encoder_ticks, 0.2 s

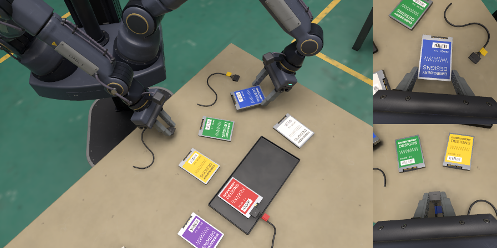R joints -51 56 0 101 -35 10 19, 367 232 36, 24 46 -86, 89 -46 0, 23. L joints 67 31 5 85 6 72 -148, 276 530 28, 7 -50 -87, -99 -14 0, 69. Torso joints 444. Camera 859 308 878, -51 -2 -86, 10 99 -8
1463,2690,2044,3193,1654,2157,2268,23,2813,2397,2103,3012,2112,2862,369,69,444

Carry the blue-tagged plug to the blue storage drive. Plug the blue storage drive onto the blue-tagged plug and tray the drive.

1576,2662,2177,3176,1631,2239,2147,1,2808,2346,2105,3022,2126,2893,397,59,444
